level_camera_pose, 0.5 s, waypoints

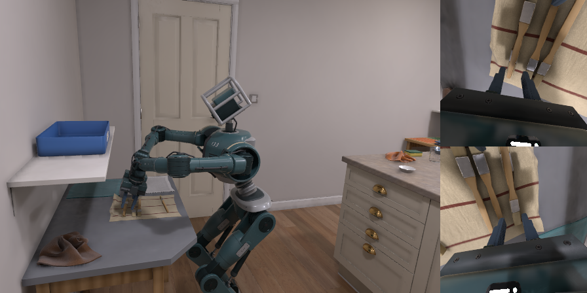R -434 620 1414, -30 95 -10, -91 -32 -26, 34. L -405 620 1292, -30 95 -9, 91 31 26, 35. Base. Camera 1426, 1 24 97, 100 -4 0
R392655604470595490409468474034 L399655573470595491591531526035 B500500500

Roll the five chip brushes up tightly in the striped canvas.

R391656604499600498404499472070 L399656573499600499596501528070
